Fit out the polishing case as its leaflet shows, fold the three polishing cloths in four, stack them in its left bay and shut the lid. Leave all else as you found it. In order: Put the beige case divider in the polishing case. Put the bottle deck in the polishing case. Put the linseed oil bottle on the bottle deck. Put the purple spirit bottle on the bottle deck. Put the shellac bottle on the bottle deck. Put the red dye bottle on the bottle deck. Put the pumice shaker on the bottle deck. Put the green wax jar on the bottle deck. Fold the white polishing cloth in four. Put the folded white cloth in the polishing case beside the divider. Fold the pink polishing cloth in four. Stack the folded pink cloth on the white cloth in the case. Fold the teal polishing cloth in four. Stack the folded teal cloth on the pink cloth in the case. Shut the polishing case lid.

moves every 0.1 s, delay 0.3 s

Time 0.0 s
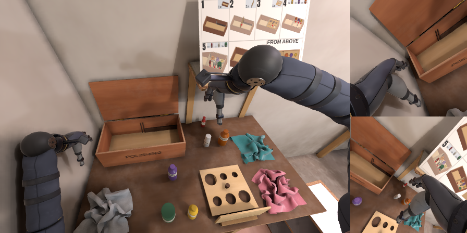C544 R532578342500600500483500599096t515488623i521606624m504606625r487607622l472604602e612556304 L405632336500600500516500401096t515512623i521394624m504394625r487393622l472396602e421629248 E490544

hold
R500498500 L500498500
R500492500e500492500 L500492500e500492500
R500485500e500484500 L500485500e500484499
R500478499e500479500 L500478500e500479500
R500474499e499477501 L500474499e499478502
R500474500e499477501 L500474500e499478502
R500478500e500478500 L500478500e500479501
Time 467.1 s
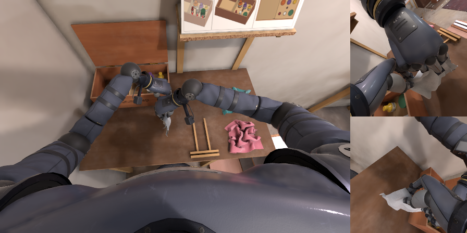C566 R489651319500600507400500491000t515537626i524551626m507552627r490543556l478542551e588603297 L487651342500600506400500491000t514464625i525450626m507449626r490457556l478458551e422616275 E494566

hold
hold
hold
hold
hold
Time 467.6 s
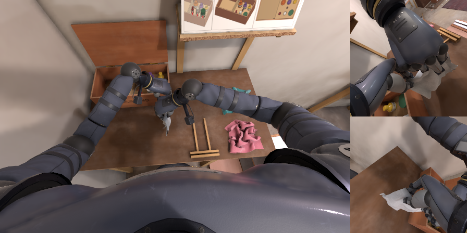C566 R489651319500600507400500491000t515537626i524551626m507552627r490543556l478542551e588603297 L487651342499600506400500491000t514464625i525450626m507449626r490457556l478458551e422616275 E494566

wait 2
R498494501500501501500 L498494501
R495488502501502501500 L496488502501501501500
R491482504501503501500 L495482503502503501500
R489478505501503502500 L493478504501503502500
R489475506501503502500 L492475505501503502500
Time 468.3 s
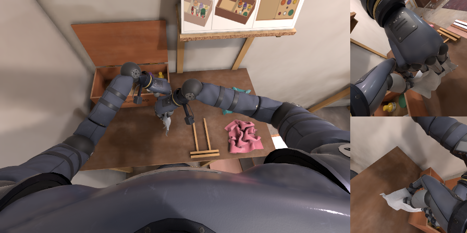C566 R488649320499600507400499492000t515537626i524551626m507552627r490543556l478542551e588603298 L486649343499600507400500492000t514464625i525450626m507449626r490457556l478458551e421616275 E494566

R489475506501504502500 L491475506501504502500
R487476508501504502500 L491476507501504502500
R485479510502504502500 L490477510501504502500
R484483514502504503500 L488481513501504502500
R483486517501504503500 L486485516501504503500
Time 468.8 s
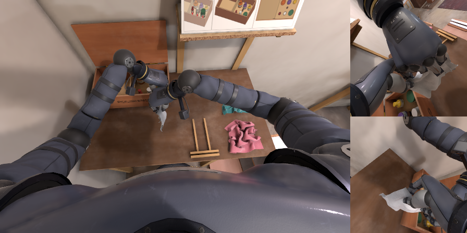C566 R482637323496600509400496498000t514537626i524551626m507552627r490543556l478542551e583602302 L482637345496599509400496498000t514464625i525450626m507449626r490457556l478458551e419611281 E494566

R483491519501504502500 L486489519501504503500
R483494520502504502500 L486492521501504503500
R483495521502504503500 L486494521502504503500
R482496521502503503500 L486494521502503502500
R482496521502503503500 L485495521502503502500
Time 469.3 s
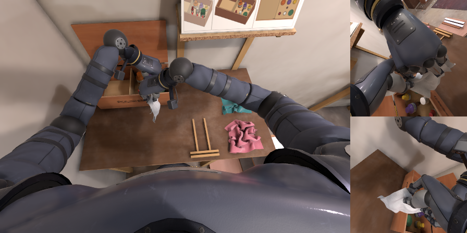C566 R474629331493599512400492505000t514537626i524551626m507552627r490543556l478542551e575600307 L475629354492599512400492505000t514464625i525450626m507449626r490457556l478458551e418603290 E494566

R483496521502504503500 L485495521501504503500
R483496521502504503500 L485496521501504503500
R483496521502504502500 L486495521502503503500
R485496519501503502500 L487496518502503502500
R487497515501503502500 L489496515501503502500
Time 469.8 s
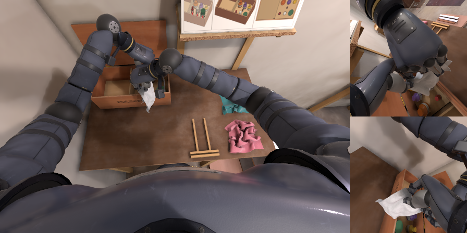C566 R464627343489598516402487512000t514537626i524551626m507552627r490543556l478542551e566599310 L467626365489598515402487512000t514464625i525450626m507449626r490457556l478458551e418595297 E494566

R490498511501502502500 L492497512501502502500
R494498508 L495497508501501501500
R498499504501501501500 L498499504
R499499501
hold
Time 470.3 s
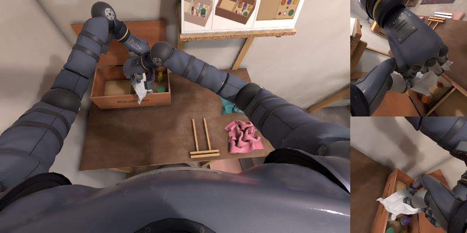C566 R457626351486597518403483516000t514537626i524551626m507552627r490543556l478542551e559598312 L461624374486597518403483516000t514464625i525450626m507449626r490457556l478458551e419590302 E494566

hold
hold
hold
hold
hold
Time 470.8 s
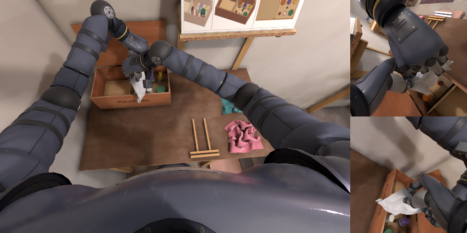C566 R456625352486597519403482517000t514537626i524551626m507552627r490543556l478542551e559598312 L461624375486597518403483516000t514464625i525450626m507449626r490457556l478458551e419589302 E494566

hold
hold
hold
hold
hold
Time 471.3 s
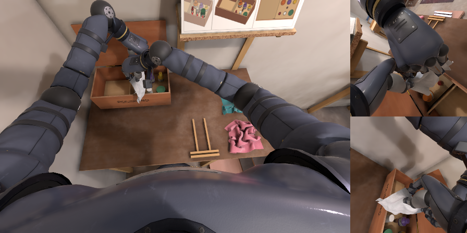C566 R456626352486597519403482517000t514537626i524551626m507552627r490543556l478542551e559598312 L461624375486597518403483516000t514464625i525450626m507449626r490457556l478458551e419589302 E494566

hold
hold
hold
Le504503499
Le512508499
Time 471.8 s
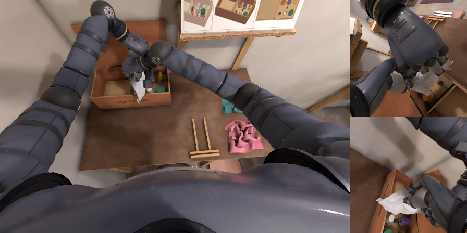C566 R456626352486597519403482517000t514537626i524551626m507552627r490543556l478542551e559598312 L461624375486597518403483516000t514464625i525450626m507449626r490457556l478458551e419589302 E494566

Le518512498
Le521512498
Le522510498
Le522509499
Le522507499
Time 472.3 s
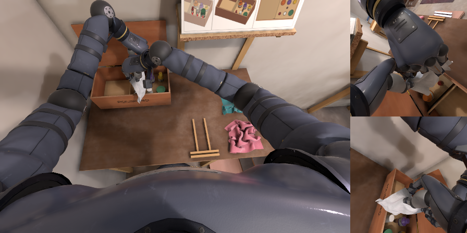C566 R456626352486597519403483517000t514537626i524551626m507552627r490543556l478542551e559598312 L460624375486597518403483516000t514464625i525450626m507449626r490457556l478458551e426594301 E494566

hold
L500499500
hold
hold
hold
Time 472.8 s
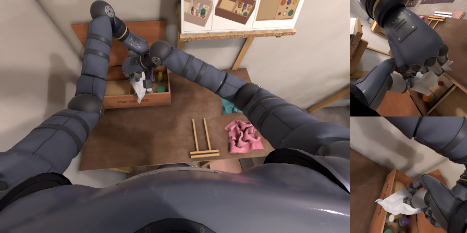C566 R456626352486597519403482517000t514537626i524551626m507552627r490543556l478542551e559598311 L460624375486597518403483516000t514464625i525450626m507449626r490457556l478458551e434597301 E494566

hold
hold
Re495508494
Re487519485
Re481524479
Re478523477
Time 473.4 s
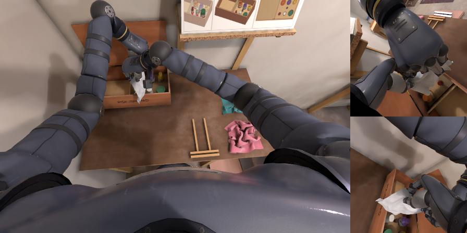C566 R456626352486597519403483517000t514537626i524551626m507552627r490543556l478542551e558599311 L460624375486597518403483516000t514464625i525450626m507449626r490457556l478458551e434597301 E494566

Re476520476
Re474518476
Re472515476
Re478510481
hold
